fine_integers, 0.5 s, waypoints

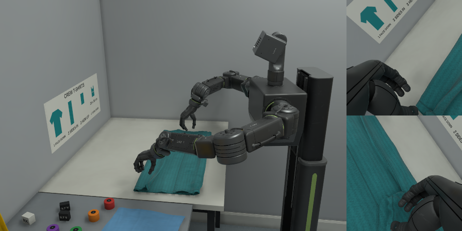R 398 -256 121, -17 -4 -98, 96 21 -17, 24, tips 13 21 104, 18 58 105, 3 58 105, -11 58 102, -23 60 92. L 593 139 98, 14 -7 -99, -86 48 -16, 24, tips 13 -21 105, 18 -57 105, 3 -58 105, -11 -58 103, -23 -60 92. Base. Camera 456 1356 775, 1 -94 -34, -100 -1 -3
39818,-25621,12059,-18978,-23540,2070,2436,1275,2094,10406,1752,5777,10527,337,5804,10472,-1099,5815,10231,-2315,5975,9211,59301,13884,9829,-15458,26288,-2079,2435,1272,-2060,10470,1767,-5715,10529,329,-5795,10507,-1076,-5837,10251,-2325,-5977,9170,0,0,0

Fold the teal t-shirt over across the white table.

42062,-5499,11384,-12478,-28571,494,2423,1287,2070,10409,1749,5783,10525,340,5810,10469,-1097,5821,10228,-2309,5993,9212,61871,13676,9403,-9271,29687,-1204,2453,1273,-2036,10427,1778,-5675,10499,328,-5789,10460,-1079,-5831,10254,-2318,-5963,9169,-9,15,2
